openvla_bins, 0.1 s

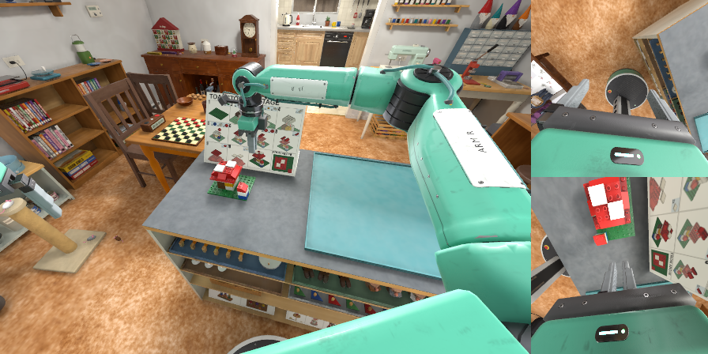R -42 -97 636, -1 73 68, 24 -66 71, 11. L -449 88 338, 0 73 68, 81 -39 43, 110. Base. Camera 560, 0 -73 -68

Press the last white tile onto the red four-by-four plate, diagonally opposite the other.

112 128 136 127 128 128 27 128 128 128 128 128 128 255 128 128 128
